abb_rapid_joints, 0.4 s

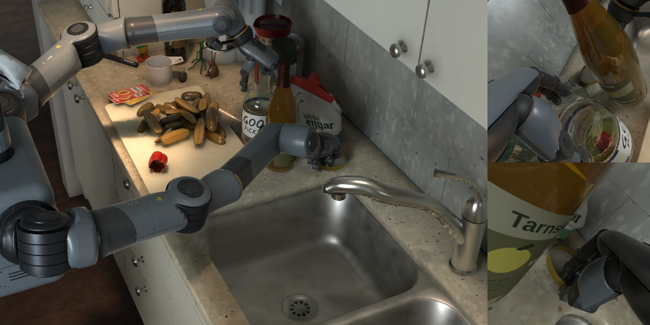R joints 82 10 -65 33 68 -37 12, 815 55 927, 19 11 -97, 85 48 22, 4, tips 17 39 122, 25 58 125, 6 60 125, -13 40 67. L joints 87 60 -70 67 106 -62 -14, 738 248 1063, 0 -1 -100, -79 61 -1, 81, tips 17 1 123, 28 -96 125, 6 -98 125, -13 -40 67. Torso joints 601. Camera -5 -1255 2075, 34 73 -60, 91 -41 1
T_ROB_R: MoveAbsJ [81.6,9.6,-65.0,32.5,68.0,-36.8,12.2], vmax, fine, tool0;
T_ROB_R: g_MoveTo 3.8;
T_ROB_R: Set_thumb [17.3,38.6,122.0];
T_ROB_R: Set_index [24.5,58.4,125.3];
T_ROB_R: Set_middle [5.6,59.5,125.0];
T_ROB_R: Set_ring [-13.1,39.9,66.6];
T_ROB_L: MoveAbsJ [86.8,60.4,-70.1,66.5,105.6,-62.1,-14.3], vmax, fine, tool0;
T_ROB_L: g_MoveTo 81.3;
T_ROB_L: Set_thumb [17.2,0.8,123.4];
T_ROB_L: Set_index [28.1,-96.0,125.1];
T_ROB_L: Set_middle [5.6,-98.0,124.6];
T_ROB_L: Set_ring [-13.1,-40.3,66.6];
Set_torso [600.6];

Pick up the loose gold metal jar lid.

T_ROB_R: MoveAbsJ [81.6,9.6,-65.0,32.4,68.7,-38.6,11.7], vmax, fine, tool0;
T_ROB_R: g_MoveTo 0.5;
T_ROB_R: Set_thumb [17.2,38.3,123.5];
T_ROB_R: Set_index [23.5,52.1,124.8];
T_ROB_R: Set_middle [5.6,56.4,125.3];
T_ROB_R: Set_ring [-13.1,40.0,67.1];
T_ROB_L: MoveAbsJ [86.9,59.9,-70.1,65.9,105.6,-62.2,-14.5], vmax, fine, tool0;
T_ROB_L: g_MoveTo 74.2;
T_ROB_L: Set_thumb [17.2,0.2,123.5];
T_ROB_L: Set_index [27.9,-90.8,125.2];
T_ROB_L: Set_middle [5.6,-89.3,124.6];
T_ROB_L: Set_ring [-13.3,-40.5,66.1];
